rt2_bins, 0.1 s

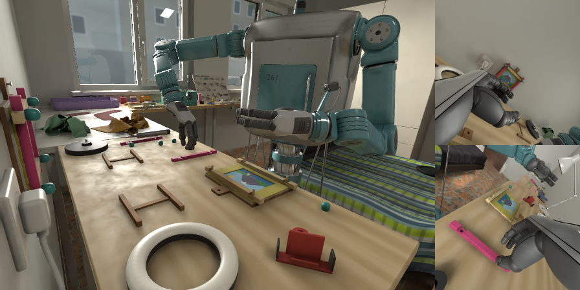R 416 -201 54, -1 1 -100, 30 95 0, 25, tips 15 27 124, 24 67 126, 6 67 125. L 479 51 191, 0 -100 0, -100 0 0, 28, tips 15 -26 124, 24 -68 125, 7 -68 125. Base. Camera 927 299 275, -77 -56 -30, -60 80 4

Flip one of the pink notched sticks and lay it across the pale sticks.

0 128 128 128 128 128 128 187 128 128 128 128 128 128 128 128 128 128 128 128 128 128 128 180 128 128 128 128 128 128 128 128 128 128 128 128
